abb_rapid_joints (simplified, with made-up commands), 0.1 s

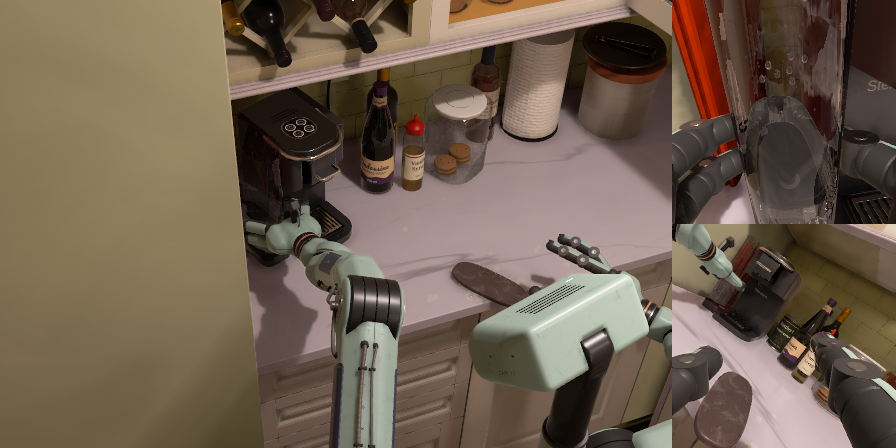R joints 106 48 64 125 55 53 -119, 528 -423 140, 85 52 9, 40 -74 54, 86, tips 0 -61 176, 15 32 192, -15 61 184. L joints -39 67 -35 77 63 -39 72, 927 46 131, 96 17 -21, 17 -99 -2, 62, tips 0 43 176, 15 -42 179, -15 -40 177. Torso joints 505. Camera -493 481 1493, 67 -28 -69, -39 -92 0
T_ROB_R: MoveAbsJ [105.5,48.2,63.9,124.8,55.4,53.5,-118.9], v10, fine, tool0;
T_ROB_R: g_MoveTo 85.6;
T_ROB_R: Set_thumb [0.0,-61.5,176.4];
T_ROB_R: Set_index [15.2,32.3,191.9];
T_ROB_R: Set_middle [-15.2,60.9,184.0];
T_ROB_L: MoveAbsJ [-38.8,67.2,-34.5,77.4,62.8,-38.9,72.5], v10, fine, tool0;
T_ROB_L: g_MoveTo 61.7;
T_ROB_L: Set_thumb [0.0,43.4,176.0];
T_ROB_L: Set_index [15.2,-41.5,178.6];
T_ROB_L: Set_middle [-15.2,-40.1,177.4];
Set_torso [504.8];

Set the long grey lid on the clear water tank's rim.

T_ROB_R: MoveAbsJ [105.7,48.2,64.0,124.9,55.3,53.6,-119.0], v10, fine, tool0;
T_ROB_R: g_MoveTo 85.4;
T_ROB_R: Set_thumb [0.0,-60.9,177.1];
T_ROB_R: Set_index [15.2,31.6,191.9];
T_ROB_R: Set_middle [-15.2,60.9,183.8];
T_ROB_L: MoveAbsJ [-38.4,67.8,-34.3,76.5,62.4,-39.4,73.4], v60, fine, tool0;
T_ROB_L: g_MoveTo 47.1;
T_ROB_L: Set_thumb [0.0,12.2,167.8];
T_ROB_L: Set_index [15.2,-17.8,172.3];
T_ROB_L: Set_middle [-15.2,-17.8,172.5];
